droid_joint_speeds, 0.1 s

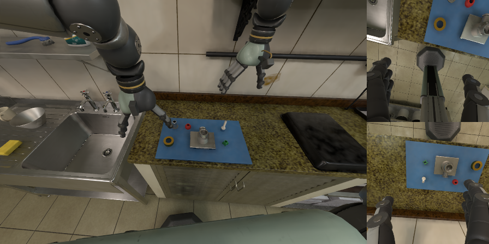R joints 151 30 -138 95 -78 48 48, 515 -270 361, 0 0 -100, 0 100 0, 126, tips 0 -75 145, 23 74 147, 0 74 147, -23 74 147. L joints 143 25 -111 121 -67 42 -84, 397 82 305, 0 0 -100, 0 -100 0, 126, tips 0 76 145, 23 -74 147, 0 -74 147, -23 -74 147. Torso joints 888. Base. Camera 126 -10 610, 67 -7 -74, -10 -99 0

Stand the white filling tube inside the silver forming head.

[0.07, 0.07, 0.02, 0.11, -0.02, -0.02, 0.04, 0.00, 0.000, 0.000, 0.000, 0.000, 0.000, 0.000, 0.000, 0.000, 0.000, 0.000, 0.000, 0.000, 0.03, 0.02, 0.06, 0.08, 0.00, 0.01, 0.08, 0.00, 0.000, 0.000, 0.000, 0.000, 0.000, 0.000, 0.000, 0.000, 0.000, 0.000, 0.000, 0.000, 0.000, 0.010, 0.000, 0.00]
